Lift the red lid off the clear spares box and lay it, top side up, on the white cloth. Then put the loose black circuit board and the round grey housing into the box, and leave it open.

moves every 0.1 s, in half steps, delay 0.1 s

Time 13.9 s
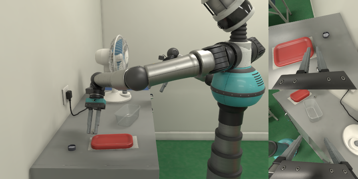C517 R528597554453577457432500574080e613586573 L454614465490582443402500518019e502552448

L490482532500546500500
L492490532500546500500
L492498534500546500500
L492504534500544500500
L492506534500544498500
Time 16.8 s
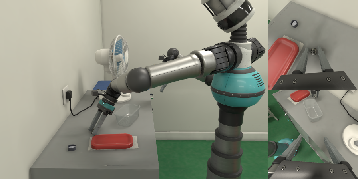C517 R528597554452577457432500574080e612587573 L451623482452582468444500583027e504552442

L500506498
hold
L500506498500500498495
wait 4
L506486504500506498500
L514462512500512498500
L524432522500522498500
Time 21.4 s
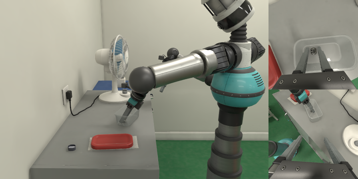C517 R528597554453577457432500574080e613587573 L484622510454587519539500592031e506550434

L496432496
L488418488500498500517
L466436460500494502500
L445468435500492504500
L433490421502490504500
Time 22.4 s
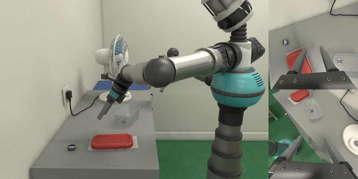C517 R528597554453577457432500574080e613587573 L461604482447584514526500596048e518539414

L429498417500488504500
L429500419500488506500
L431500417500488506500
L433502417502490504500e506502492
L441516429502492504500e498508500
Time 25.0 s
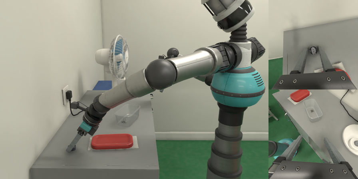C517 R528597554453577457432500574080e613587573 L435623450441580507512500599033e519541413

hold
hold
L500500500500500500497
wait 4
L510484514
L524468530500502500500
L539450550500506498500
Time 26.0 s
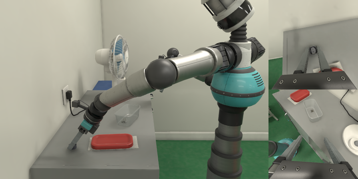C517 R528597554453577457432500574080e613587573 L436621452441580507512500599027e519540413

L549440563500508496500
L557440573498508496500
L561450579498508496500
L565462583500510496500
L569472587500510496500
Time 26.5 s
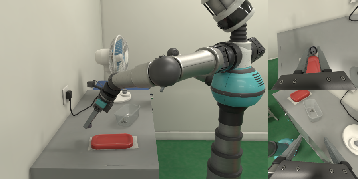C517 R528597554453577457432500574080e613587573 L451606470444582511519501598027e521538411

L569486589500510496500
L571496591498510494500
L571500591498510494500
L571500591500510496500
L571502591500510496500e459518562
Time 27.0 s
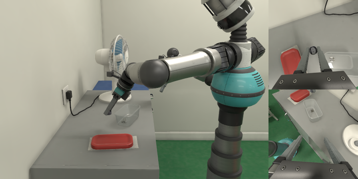C517 R528597554453577457432500574080e613587573 L469603494448584515529501596027e514541419

L571502591500510496500e459514576
L567500589498510496500e461514580
L565502581498510496500e469520580
L551500563500508496500e479514562
L534500542
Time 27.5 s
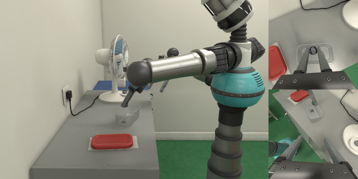C517 R528596554453577457432500574080e612587573 L487604518453586519537500593027e504546439

L516502520
hold
L500500502
L500500500
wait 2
L498516500
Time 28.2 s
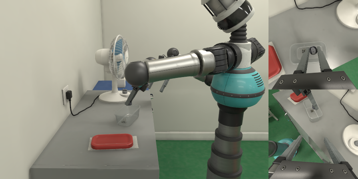C517 R528597554453577457432500574080e612587574 L491604522453586519538500593027e502547445

L498534502
L498548502500502500500
L500556502
L500556500
L500548500
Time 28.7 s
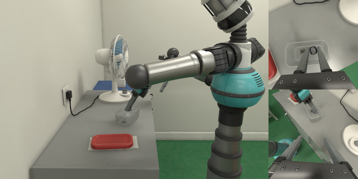C517 R528597554453577457432500574080e612587574 L490613522454586519539500592027e502551446

L500534500
L502522500
L500512500
hold
hold
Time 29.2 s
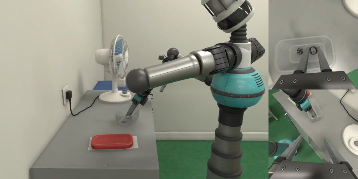C517 R528597554453577457432500574080e612587574 L490622522454586519539500592027e503554447

L500500500500500500509
hold
hold
hold
L500496500
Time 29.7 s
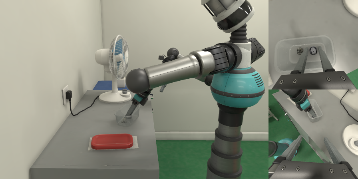C517 R528597554453577457432500574080e612587574 L490622522454586520539500592036e503554447

L500478500
L500454500
L500428500
L500410500
L504408498502508506500e500464486
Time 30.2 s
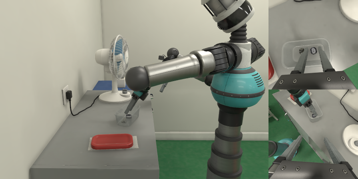C517 R528597554453577457432500574080e612587574 L490613522453586520539500592036e502551445

L508414496506516512540e504462468
L510430496510522518540
L512448496512526520540
L510462496510524518533
L508472496506518512500
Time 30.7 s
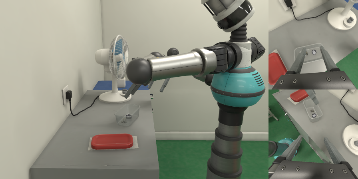C517 R528597554453577457432500574080e613587573 L492592521448579533552499585056e504544437

L506486498504510506500
L502496500
hold
hold
hold
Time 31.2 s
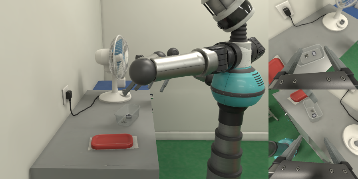C517 R528597554453577457432500574080e613587573 L494588521446574540560500580080e506543432

hold
hold
hold
hold
hold
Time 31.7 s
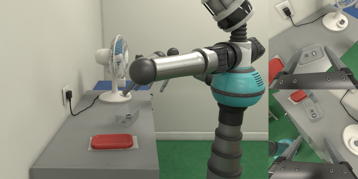C517 R528597554453577457432500574080e613587573 L494588521446574540559500580080e506543432

hold
hold
hold
hold
hold
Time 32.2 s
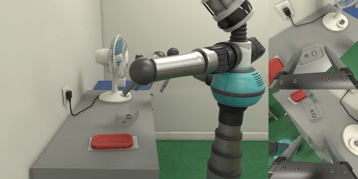C517 R528597554453577457432500574080e613587573 L494588521446574540559500580080e506543432

done
